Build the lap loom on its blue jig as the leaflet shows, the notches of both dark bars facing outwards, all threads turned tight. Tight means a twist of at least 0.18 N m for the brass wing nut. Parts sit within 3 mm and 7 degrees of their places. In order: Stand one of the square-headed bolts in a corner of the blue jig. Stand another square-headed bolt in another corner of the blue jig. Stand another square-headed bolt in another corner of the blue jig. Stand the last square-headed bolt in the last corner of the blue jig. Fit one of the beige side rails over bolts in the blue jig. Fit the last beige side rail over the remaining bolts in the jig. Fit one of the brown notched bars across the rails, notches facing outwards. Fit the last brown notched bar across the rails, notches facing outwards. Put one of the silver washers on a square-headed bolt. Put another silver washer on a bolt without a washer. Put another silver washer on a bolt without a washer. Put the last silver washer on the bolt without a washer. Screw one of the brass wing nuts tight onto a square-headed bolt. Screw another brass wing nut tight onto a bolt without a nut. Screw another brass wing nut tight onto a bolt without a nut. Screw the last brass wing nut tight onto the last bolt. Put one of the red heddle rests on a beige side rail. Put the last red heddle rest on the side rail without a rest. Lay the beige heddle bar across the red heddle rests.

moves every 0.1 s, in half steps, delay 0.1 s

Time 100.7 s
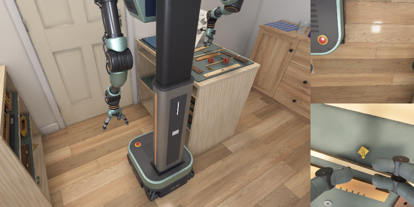C539 R605654629500600500559500581021t500481629i512519631m488519631e614560559 L437720463495600497412494452126t500575645i512426647m488426647e462592433

R498502498
R496518498
R494536501
R494550501
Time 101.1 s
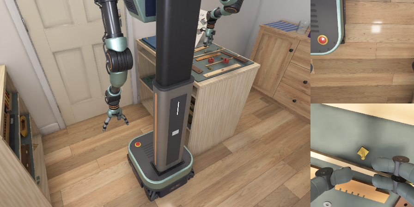C539 R605656629500600500559500581021t500481629i512519631m488519631e613562559 L437720463495600497412494452126t500575645i512426647m488426647e462592433

R496552498
R498546498
R500534498
R500518498
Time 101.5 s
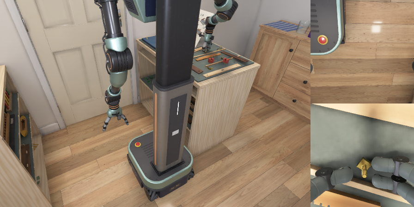C539 R604666629499600499559501581021t500481629i512519631m488519631e605571559 L437720463495600497412494452126t500575645i512426647m488426647e462592433

hold
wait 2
R498498498
Rt500504500i500496500m500496500
Rt500505500i500495500m500495500
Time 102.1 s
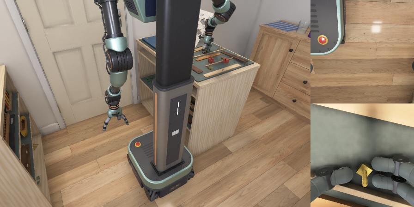C539 R604669629500600500559500581021t500481629i512519631m488519631e603573559 L437720463495600497412494452126t500575645i512426647m488426647e462592433

Rt500505500i500495500m500495500
Rt500504500i500495500m500495500
Ri500495500m500495500
Rt500503500i500495500m500495500
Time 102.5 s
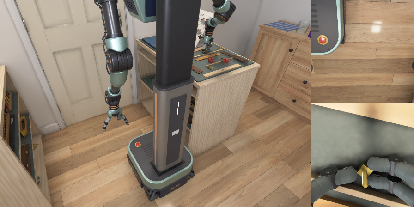C539 R604669629500600500559500581011t500486629i512513631m488514631e603573559 L437720463495600497412494452126t500575645i512426647m488426647e462592433

Rt500498500i500495500m500500499
Rt500500499i500499499m500498498
Rt500502498i500498498m500497498
Rt500505497i500498498m500496498
